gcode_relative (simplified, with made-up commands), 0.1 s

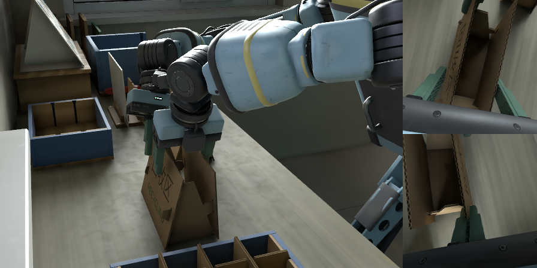R 579 -181 860, 25 49 -84, 96 -6 26, 2. L 559 -49 887, -1 -39 -92, -100 5 -1, 78. Camera 816 655 1268, -36 -85 -40, -92 39 0

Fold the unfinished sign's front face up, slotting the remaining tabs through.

T1 G91 G1 X-1.8 Y0.3 Z0.6 A0.0 B0.0 C0.2 S12.3
T2 G91 G1 X-0.3 Y-0.1 Z-0.1 A0.0 B0.0 C0.0 S57.2
